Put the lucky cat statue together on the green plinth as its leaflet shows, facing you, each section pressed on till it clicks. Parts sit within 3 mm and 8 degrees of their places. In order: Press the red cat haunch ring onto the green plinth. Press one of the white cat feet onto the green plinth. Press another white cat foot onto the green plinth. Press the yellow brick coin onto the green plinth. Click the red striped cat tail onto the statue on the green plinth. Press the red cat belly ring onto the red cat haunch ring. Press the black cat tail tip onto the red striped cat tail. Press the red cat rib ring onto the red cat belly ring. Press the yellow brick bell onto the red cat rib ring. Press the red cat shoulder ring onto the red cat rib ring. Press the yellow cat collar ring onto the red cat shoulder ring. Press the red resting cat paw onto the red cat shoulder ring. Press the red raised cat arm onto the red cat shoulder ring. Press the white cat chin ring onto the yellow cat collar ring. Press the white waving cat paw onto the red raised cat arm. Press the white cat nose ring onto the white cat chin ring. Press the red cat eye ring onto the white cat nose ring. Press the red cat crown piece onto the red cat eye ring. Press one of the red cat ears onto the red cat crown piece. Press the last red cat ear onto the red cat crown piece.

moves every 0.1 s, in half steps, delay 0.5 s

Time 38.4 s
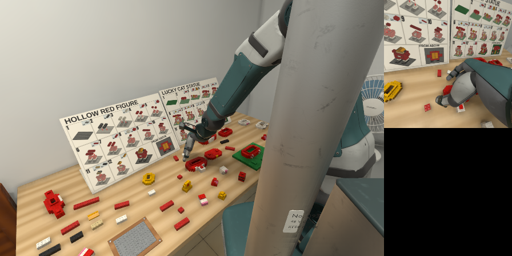C527 R489605404458590485498515599033t515514624i515580625m506543575e548488337

R500448500e504454495
R500452500e501454498
R500456500e500454500
R500456500e500456500
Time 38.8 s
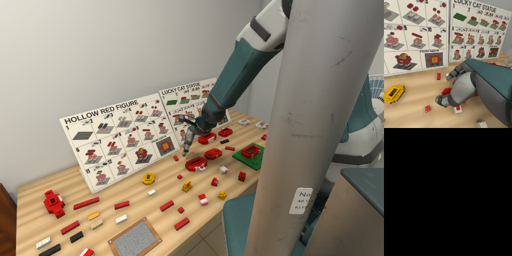C527 R488597404458590485498515599033t515514624i515580625m506543575e548480337

R500456500e500456500
R500456500e500456500
R500458500e500456500
R500456500e500456500
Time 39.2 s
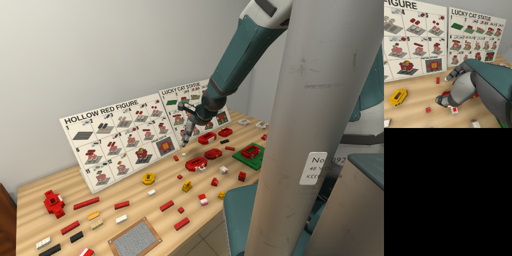C527 R489587404458590485498515599033t515514624i515580625m506543575e548470336

R500458500e500456500
R500458500e500456500
R501456498e501458498
R500454500e501456498
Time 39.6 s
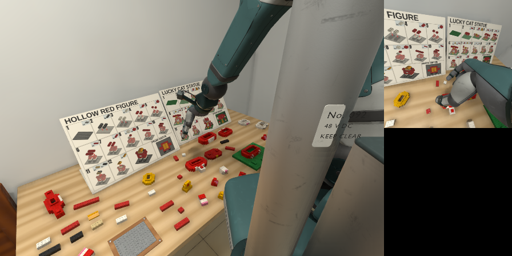C527 R489578404458590486498515599033t515514624i515580625m506543575e548461336

R500456500e500456500
R500460500e499458502
R500460500e500458500
R500458500e500458500
